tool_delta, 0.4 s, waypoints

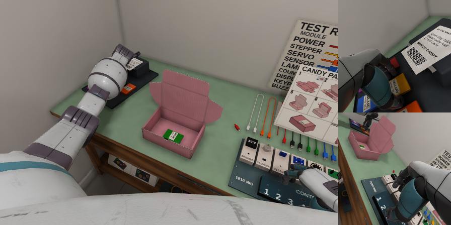R 379 593 238, 2 98 21, -19 -21 96, 60, tips 21 18 153, 30 98 155, 5 98 154. L -293 732 957, 0 100 0, 78 0 -63, 61, tips 21 -17 153, 30 -99 155, 6 -98 154. Base. Camera 1558, 1 72 69, 100 -1 0

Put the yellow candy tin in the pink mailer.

R500500500500500500501t500500500i500500500m500499500 L500500506500500500496t500497500i500504500m500504500 B500500500
